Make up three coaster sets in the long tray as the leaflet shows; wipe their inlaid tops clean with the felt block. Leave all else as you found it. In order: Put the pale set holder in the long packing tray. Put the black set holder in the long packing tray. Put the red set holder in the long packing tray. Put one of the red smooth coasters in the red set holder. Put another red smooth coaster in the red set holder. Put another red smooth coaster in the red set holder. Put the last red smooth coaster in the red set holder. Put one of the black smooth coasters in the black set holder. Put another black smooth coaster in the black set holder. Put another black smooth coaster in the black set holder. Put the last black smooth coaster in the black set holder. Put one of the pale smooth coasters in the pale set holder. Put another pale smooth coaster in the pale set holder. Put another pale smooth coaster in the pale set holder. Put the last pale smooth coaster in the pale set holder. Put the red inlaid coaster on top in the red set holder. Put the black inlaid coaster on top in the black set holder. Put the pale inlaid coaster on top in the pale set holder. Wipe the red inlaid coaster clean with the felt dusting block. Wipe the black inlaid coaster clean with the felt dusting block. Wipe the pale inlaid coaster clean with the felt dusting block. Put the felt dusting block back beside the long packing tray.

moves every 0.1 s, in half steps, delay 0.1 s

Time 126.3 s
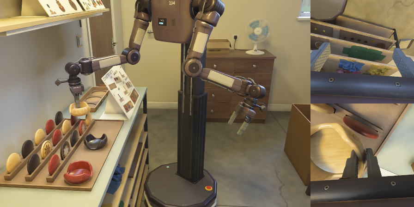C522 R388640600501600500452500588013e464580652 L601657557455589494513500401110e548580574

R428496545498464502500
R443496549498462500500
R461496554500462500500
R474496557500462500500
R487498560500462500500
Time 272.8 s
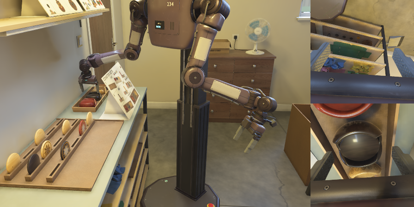C522 R383652696500595531402494517102e466574661 L597657514455589494513500401110e543580531

R466484391486530519500
R470482390486530519500
R474482391485530518500
R479480392485530518500
R481478392486530519500
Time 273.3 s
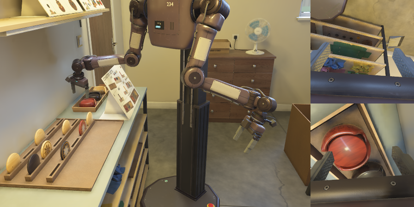C522 R374647666490598520413482546102e468581646 L597657514455589494513500401110e543580531

R484476391486530519500
R486476390486530519500
R489478392486528519500
R491480393486528519500
R493484393486530519500
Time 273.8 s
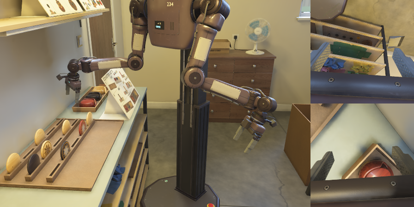C522 R370642635477597511434476571102e472584636 L597657514455589494513500401110e543580531

R495488393486530519500
R499492394486530519500
R503496393486530519500
R505500392486530519500e494500483
R506500394486528519500e489500476
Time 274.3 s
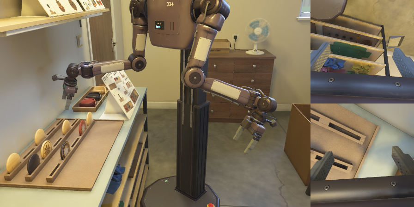C522 R369639605462592508463477590102e475585633 L597657514455589494513500401110e543580531

R510502394486528519500
R514502395485530518500
R518502396485530518500
R520504395486530519500
R525504396486530519500
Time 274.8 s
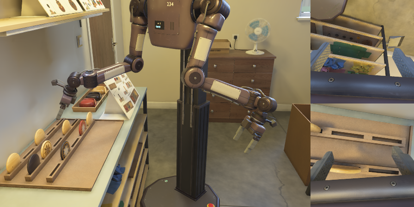C522 R373641575448585508493486599102e471584624 L597657514455589494513500401110e543580531

R527502400488528519500
R526502411489526517500
R523502425488522513500
R516500450492514510500
R510500471495508505500
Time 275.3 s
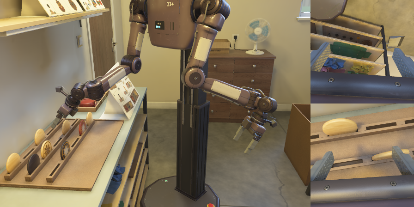C522 R379642551438578513519498598102e469581603 L597657514455589494513500401110e544580531

R506500489498504502500
hold
hold
R498498502
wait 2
R499498504
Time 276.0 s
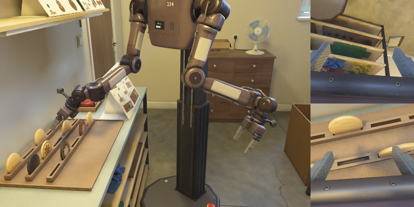C522 R380642548437576514522499598102e469579599 L597657514455589494513500401110e544580531

R499498506
hold
hold
hold
B503502501
B511507506
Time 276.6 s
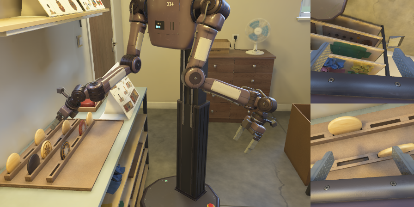C522 R380642548437576514521499598102e469580599 L597657514455589494513500401110e544580531

B522515512
B532523517
B540529521
B544531523
B545532524
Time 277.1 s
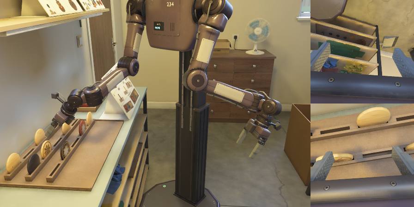C522 R381642525437577511517500599102e467579580 L599656502455589492518500402110e545580516

B541529522
R501496510 B535525519
B526519514
B516511509
hold
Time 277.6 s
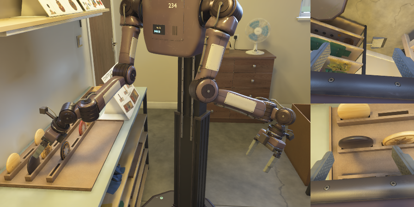C522 R384642486436576506509499600102e467580549 L604657480456589489526501403110e549580491

hold
hold
hold
hold
hold
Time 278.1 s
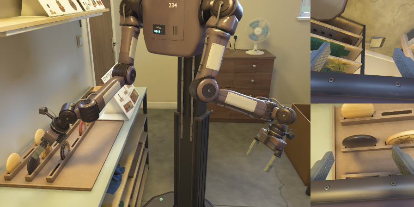C522 R385642486436576506508500600102e466580547 L604656480456589488526500403110e549580489

hold
hold
hold
hold
R494510502
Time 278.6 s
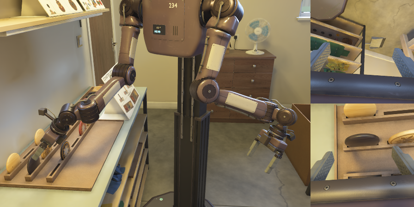C522 R385642484436576506508499600102e466580547 L604657479456589488526500403110e549580489

R484526501
R472548502
R462564505
R460562507498500500500
R466550507
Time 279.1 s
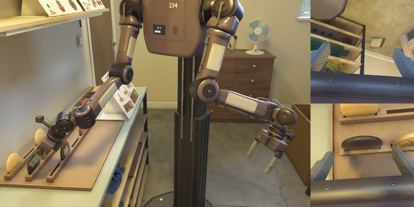C522 R379652485436576506509499600102e462577543 L604657479456589488526500403110e549580489

R480530504
R490514503500500498460
R496504504500500498460
R498502504500500500460
R500500502500500500460
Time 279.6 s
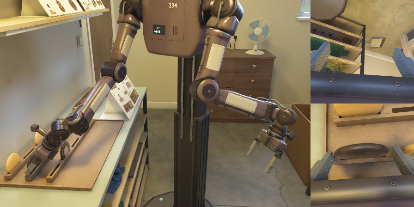C522 R373660485436577506509500600098e457573539 L604657479456589488526500403110e549580489

R500498502498500500460
R500498502498500500490
R500498502500500500490
R500498502500500500490
hold
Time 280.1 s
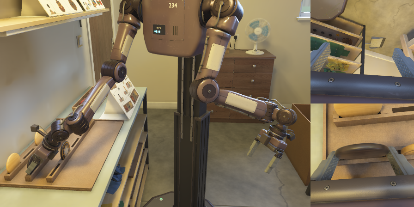C522 R373660485436577506509500600086e457573538 L604657479456589488526500403110e549580489

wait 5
R502498504
hold
R502498502
hold
hold
R500484502
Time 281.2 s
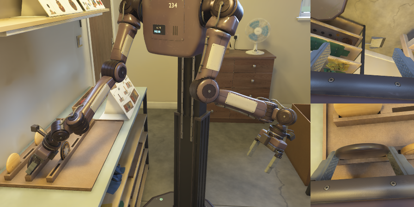C522 R373660485436577506509500600086e457573538 L604657479456589488526500403110e549580489

R500466502
R502440504
R502416504
R500406504
R498410502
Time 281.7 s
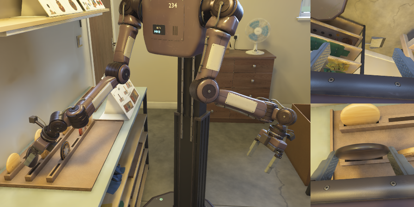C522 R374648485436577505509501600086e460577544 L604657479456589488526500403110e549580489

R500434502
R500460502
R498482502
R498492502
hold
